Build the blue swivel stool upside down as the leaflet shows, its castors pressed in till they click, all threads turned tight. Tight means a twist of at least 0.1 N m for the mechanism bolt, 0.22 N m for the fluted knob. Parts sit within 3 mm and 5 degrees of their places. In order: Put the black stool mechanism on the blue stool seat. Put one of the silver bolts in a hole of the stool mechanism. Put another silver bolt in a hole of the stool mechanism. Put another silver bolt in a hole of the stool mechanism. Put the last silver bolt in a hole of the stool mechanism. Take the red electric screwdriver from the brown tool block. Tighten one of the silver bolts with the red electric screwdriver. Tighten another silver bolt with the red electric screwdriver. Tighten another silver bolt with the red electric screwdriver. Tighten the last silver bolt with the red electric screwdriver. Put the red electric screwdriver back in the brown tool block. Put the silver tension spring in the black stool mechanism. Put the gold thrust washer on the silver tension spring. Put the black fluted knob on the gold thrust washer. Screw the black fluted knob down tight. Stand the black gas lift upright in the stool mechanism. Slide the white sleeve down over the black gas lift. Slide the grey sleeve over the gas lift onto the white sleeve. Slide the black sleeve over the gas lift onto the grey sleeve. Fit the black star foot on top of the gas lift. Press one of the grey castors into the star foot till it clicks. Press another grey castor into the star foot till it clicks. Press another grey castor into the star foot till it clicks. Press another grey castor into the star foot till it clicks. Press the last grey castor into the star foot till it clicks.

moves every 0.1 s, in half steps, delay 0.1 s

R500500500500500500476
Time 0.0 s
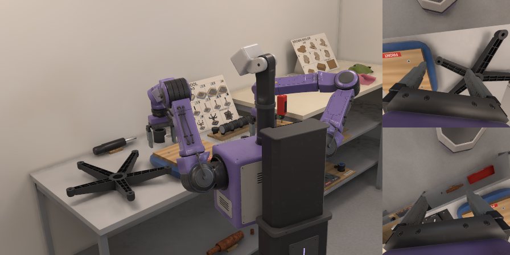C520 R570672700500600500409500460094e647609668 L461669685500600500408500460094e483591607

R497498489500502500500 L501486499500502500500
R496494470500506500500e510512504 L501466496500506500500
R495488446500522500500e520522506 L510434484500520500500
R499484425500542500500e527532507 L518410468500540500500
R506484421500552500500e530534504 L527396448500558500500
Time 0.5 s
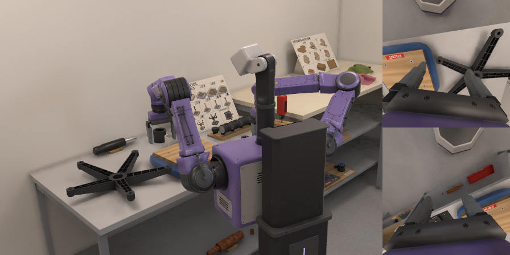C520 R569671696500600500407500463070e648611668 L461664684500600500407500463094e483590605

R516486431500552500500e531536503 L531398429500570500500
R517492452500538500500e525528503 L530412417499576499500e441488401
R511496475499522501500 L526424410499576499500e384514395
L507432405499576499500e350544400
R499500499499502499500 L483436401500576500500e352566410
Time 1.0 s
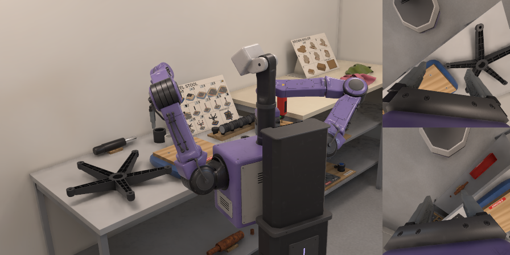C520 R572668683499600501400499495070e654617669 L468643668500600500401501517094e475587587

L454446405500578500500e367580429
L427458418500578500500e380590450
R500500500500500500500 L400474439499578501500e395592474
R499500501 L379486463499574501500e419580493
L377496484499562501500e446560503
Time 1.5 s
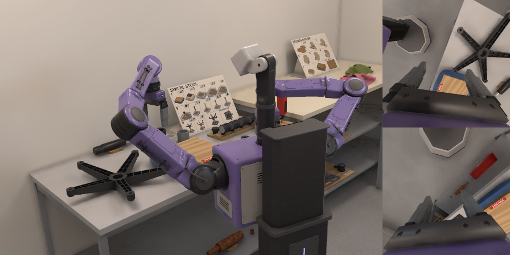C520 R572669683500600500400500495070e654617669 L458633652500600501422500563094e447603572

L395500497499540501500e470536510
L428502504499522501500e484520513
L460502503
hold
hold
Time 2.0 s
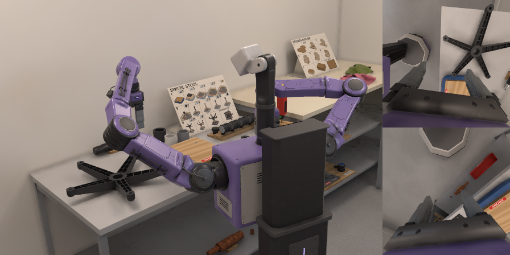C520 R571669683500600500400500495070e654617669 L438632650500600500444500583094e439611573

L500500500
hold
B500500498
B500500492
B500500483
B501500472
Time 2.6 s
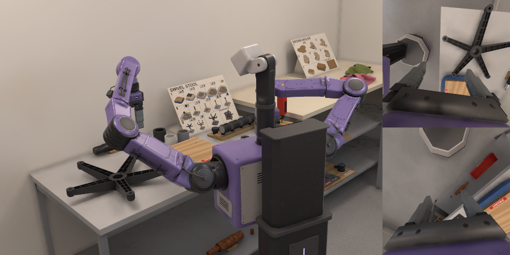C520 R572669683500600500400500496070e655617668 L438632651500600500445500584094e439611574

L503500503 B501500462
B501500452
R503500500 B501500444
B502500437
L502498501 B502500431
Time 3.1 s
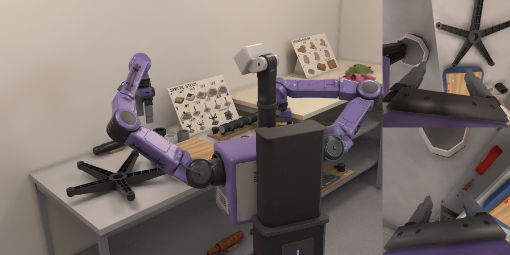C520 R584669681500600500400500508070e666617655 L447632666500600500456500590094e439611592

B502500425
L502500501 B501500421
B501500417
B502500415
B502500414
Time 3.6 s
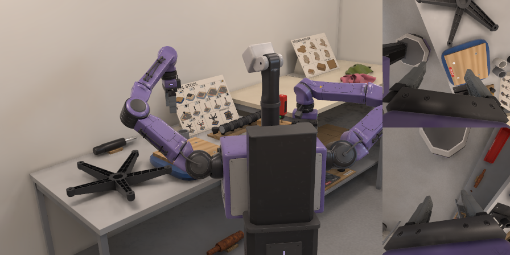C520 R611669671500600500407500536070e681617625 L476632696500600500483500599094e446611625

R502500501 B502500415
B502500417
B502500419
B502500423
B502500429
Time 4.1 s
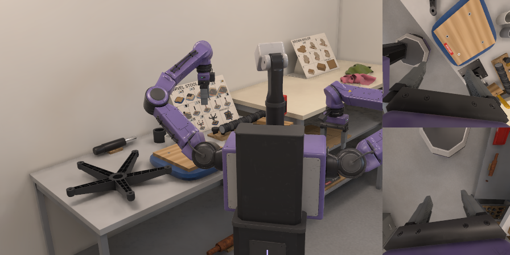C520 R635668653500600500422500562070e687618588 L513632717500600500513500599094e463611659

R498500500 B502500436
B501500443
B501500450
B501500459
L498500500 B501500469
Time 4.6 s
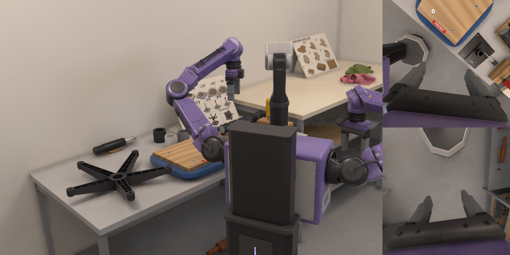C520 R648669636500600500438500578070e685618560 L544632726500600500535500594094e482611680

B500500479
R498500502 L496500501 B500500489
L496500499 B502500497
B508500501
B516500501
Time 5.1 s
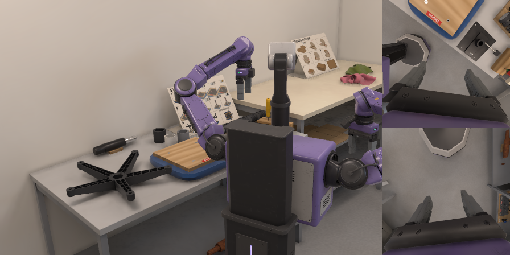C520 R651669630500600500444500583070e683617552 L553632727500600500542500591094e489611685

B525500500
B533500500
B540500500
R500500502 L500500502 B547500500
B553500500
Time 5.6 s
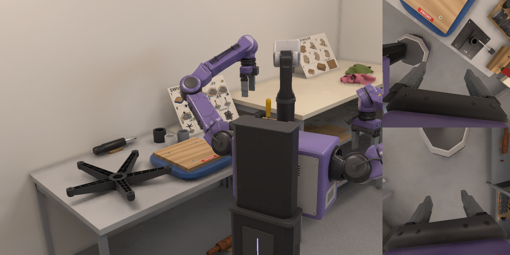C520 R657669640500600500443500582070e691617564 L559632736500600500541500591094e496611696

B559500500
B564500500
B569500500
B572500500
B574500500
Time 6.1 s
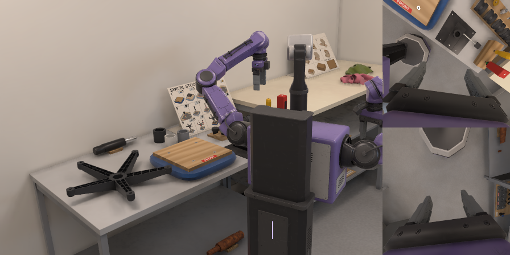C520 R676668667500600500443500582070e708617590 L578632763500600500541500591094e513611722

B574500501
B575500501
B575500501
B574500500
B571500500
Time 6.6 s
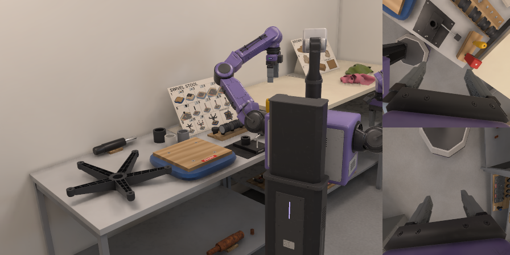C520 R698668699500600500443500582070e730617622 L599632795500600500541500591094e535611753

B567500500
B563500501
B558500501
B552500500
B545500500
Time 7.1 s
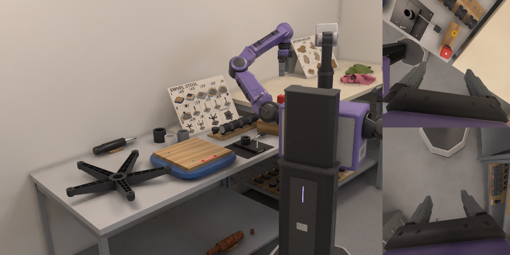C520 R717669728500600500443500582070e749617650 L618632824500600500541500591094e554611781

B539500500
B531500500
B523500500
B515500500
hold
